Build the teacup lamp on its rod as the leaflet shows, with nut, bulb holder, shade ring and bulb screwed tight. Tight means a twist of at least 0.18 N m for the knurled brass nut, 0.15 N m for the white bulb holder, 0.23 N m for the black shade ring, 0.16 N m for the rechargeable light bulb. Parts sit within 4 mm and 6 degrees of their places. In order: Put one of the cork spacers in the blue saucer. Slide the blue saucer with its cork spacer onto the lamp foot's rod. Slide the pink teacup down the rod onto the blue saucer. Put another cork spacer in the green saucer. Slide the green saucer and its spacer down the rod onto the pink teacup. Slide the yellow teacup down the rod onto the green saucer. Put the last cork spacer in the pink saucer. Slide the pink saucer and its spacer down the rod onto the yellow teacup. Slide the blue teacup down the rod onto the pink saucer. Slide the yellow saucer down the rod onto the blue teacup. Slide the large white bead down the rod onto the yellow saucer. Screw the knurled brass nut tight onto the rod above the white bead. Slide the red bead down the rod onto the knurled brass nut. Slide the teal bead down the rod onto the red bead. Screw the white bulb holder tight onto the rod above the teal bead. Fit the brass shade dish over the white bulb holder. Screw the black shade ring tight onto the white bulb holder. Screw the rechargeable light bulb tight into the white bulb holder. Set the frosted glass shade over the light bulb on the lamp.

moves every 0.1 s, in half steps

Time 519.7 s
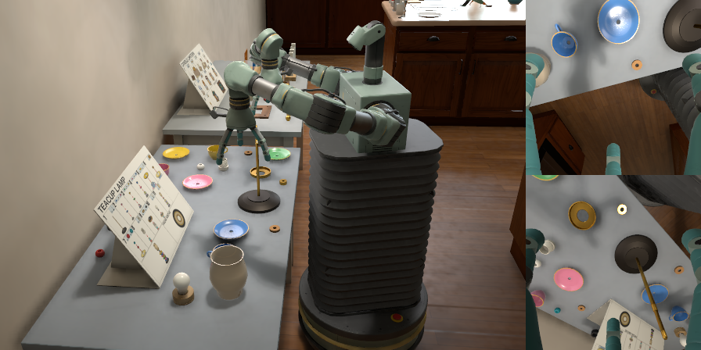C528 R498662690500600500512500401142t500418647i571541647m429541647e493629754 L476664595500600500488500599142t500582647i571459647m429459647e534619557

R502498502t500501500i499500500m501500500 L502498502
R502488502t500509500i492496500m508496500
R502470500t500512500i490494500m510494500
R504466501t500511500i491494500m509494500
R504476501t500508499i491495499m509495499 L504496501
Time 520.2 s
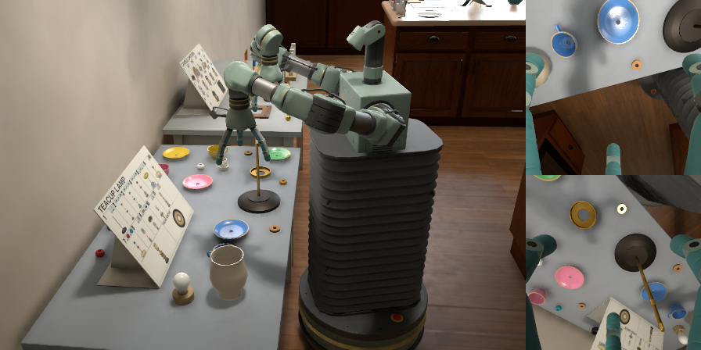C528 R498659690500600500512500401123t500431647i560535647m440535647e494626754 L475664595500600500488500599142t500582647i571459647m429459647e533619557

Rt500506500i491495500m509495500
R502496502t500505500i491495500m509495500
Rt500506500i490494500m510494500
Rt500507500i490494500m510494500
Rt500508500i490494500m510494500
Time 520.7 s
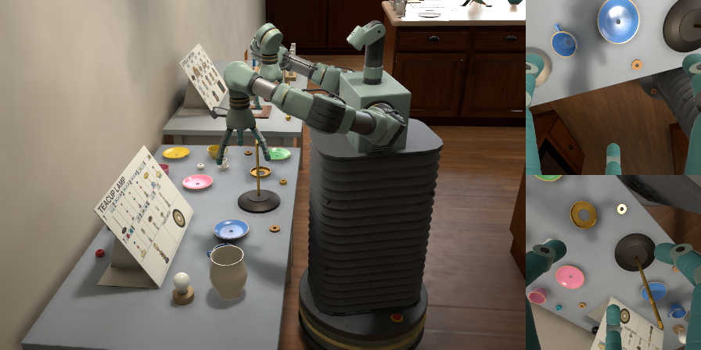C528 R498658690500600500512500401094t500441647i546526647m454526647e494626754 L476664595500600500488500599142t500582647i571459647m429459647e534619557

Rt500508500i490494500m510494500
R504496503t500508500i490494500m510494500
Rt500508500i490494500m510494500
R504496503t500508500i491495500m509495500
Rt500511500i495497500m505497500
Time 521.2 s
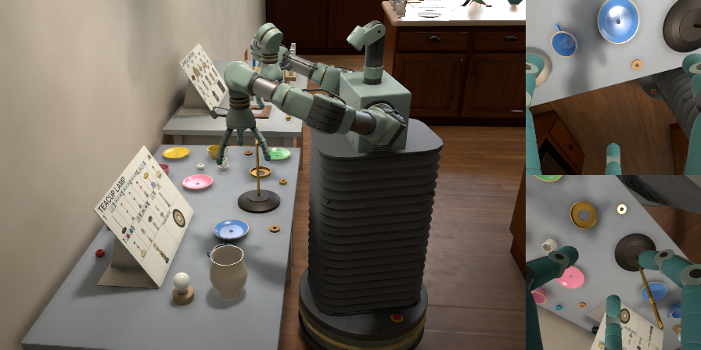C528 R498658690500600500512500401064t500453647i532518647m468518647e494625754 L476664595500600500488500599142t500582647i571459647m429459647e534619557

Rt500512500i496498500m504498500
Rt500508500i499499500m501499500
Rt500506499i489494497m511494497
R504496501t500504500i499500500m501500500 L502496502
R504488501t500509498i491495497m509495497e500492500 L502488502e495492503
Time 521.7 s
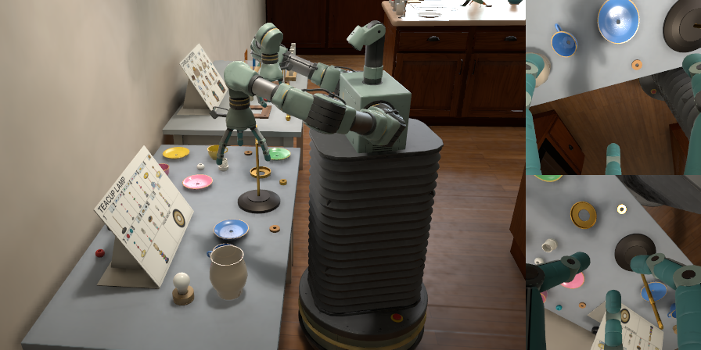C528 R498658690500600500512500401046t500465646i525515646m475515646e494625754 L476664595500600500488500599142t500582647i571459647m429459647e534619557

R504478501t500502500i505502501m495502501e500482500 L502478502e495482503
R502474502i504502501m496502501e500476500 L502472502e495476503
R502480502t500497501e498484500 L504478503
hold
hold
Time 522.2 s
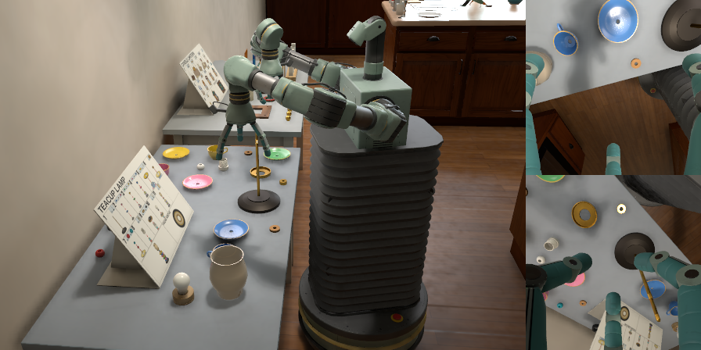C528 R498654690500600500512500401051t500466646i529517647m471517647e494622754 L476660595500600500488500599142t500582647i571459647m429459647e534615557

hold
L502498500
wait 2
B500500502
B498499510
B496498523
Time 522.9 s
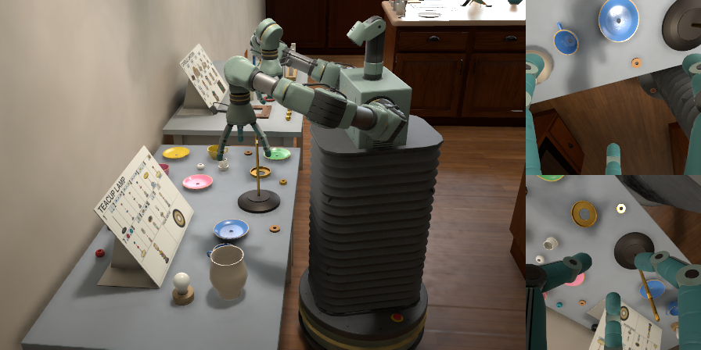C528 R498654689501600500513500401051t500466647i529517647m471517647e493622753 L477661594500600500487500599142t500582647i571459647m429459647e535615556

B495496537
B493495548
B491494559
B490493567
B490492573
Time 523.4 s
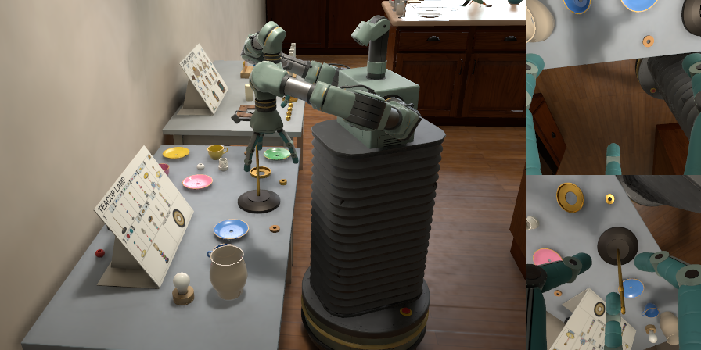C528 R501654674500600500532500405051t500466647i529517647m471517647e484622736 L498661577500600500468500595142t500582647i571459647m429459647e562615551

B489491575
B489491576
B489492574
B490493569
B491494561
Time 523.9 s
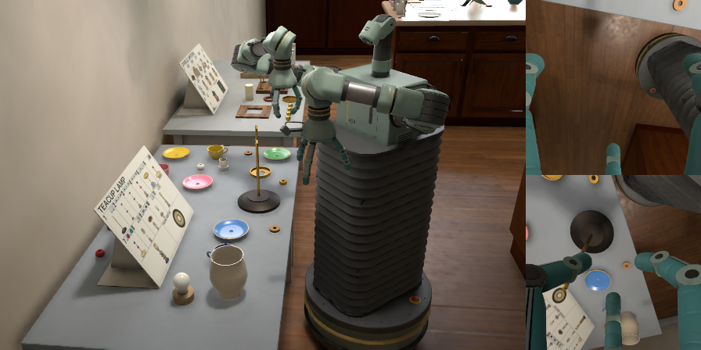C528 R509654655500600500556500417051t500466647i529517647m471517647e476622710 L533660560500600500444500583142t500582647i571459647m429459647e602615553

B492494551
B494496540
B496497527
B498499513
B499498508
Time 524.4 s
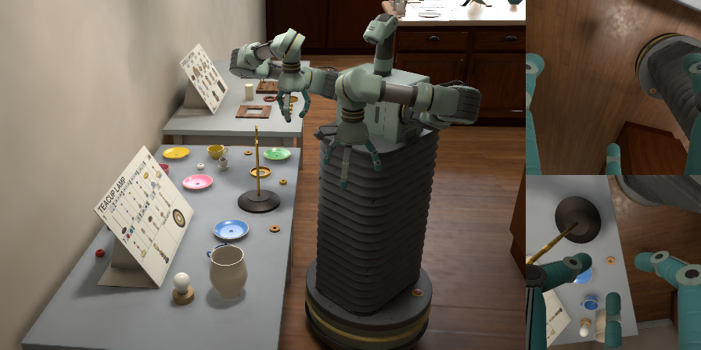C528 R515654646500600500567500425051t500466647i529517647m471517647e475622697 L551661555500600500433500574142t500582647i571459647m429459647e620615558

B500495515
B499491528
B499487541
B499484552
B498481562
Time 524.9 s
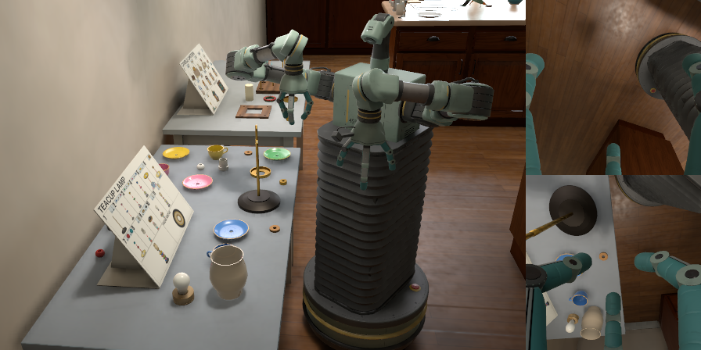C528 R517654641500600500575500434051t500466647i529517647m471517647e471622686 L564661554500600500425500566142t500582647i571459647m429459647e632615565

B498478570
B499477574
B499477576
B498477575
B498477572
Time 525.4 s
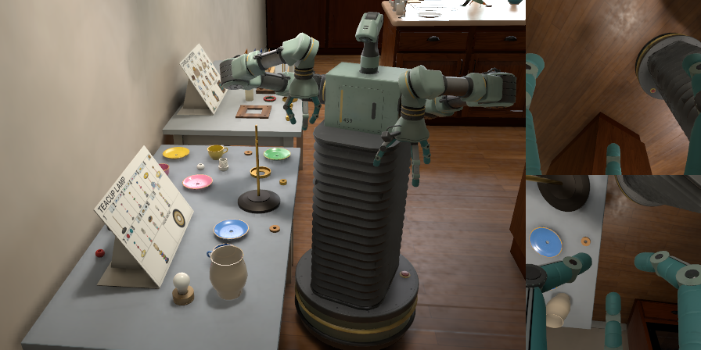C528 R525654629500600500590500457051t500466647i529517647m471517647e469622660 L593661558500600500410500543142t500582647i571459647m429459647e656615587

B499479566
B499482558
B499486547
B499490535
B499493522
